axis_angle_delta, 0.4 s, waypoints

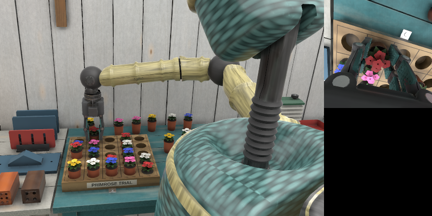R 839 -77 915, 0 -1 -100, -43 -90 0, 38. Base. Camera -198 382 1475, 74 -56 -37, -59 -81 5

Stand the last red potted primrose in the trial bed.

position: 0.0 0.0 -0.3; rotation: 0.55 -0.83 0.00 0.1; gripper: 3.6
base: 0.0 0.0 0.0
